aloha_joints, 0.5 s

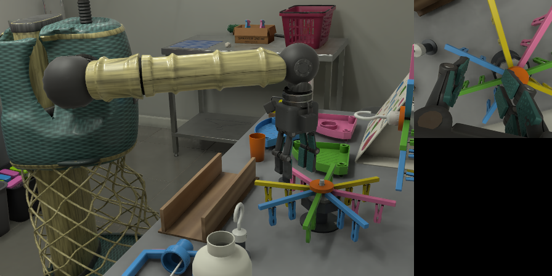R joints 127 66 54 82 103 91 -114, 747 -633 165, -1 -2 -100, 81 58 -1, 54. Torso joints 534. Camera 688 -1614 615, -13 92 -36, 99 12 -5
[2.223, 1.159, 0.943, 1.434, 1.800, 1.595, -1.992, 0.48, 0.534]

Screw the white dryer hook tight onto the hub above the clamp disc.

[2.230, 1.151, 0.945, 1.448, 1.798, 1.601, -1.973, 0.48, 0.534]
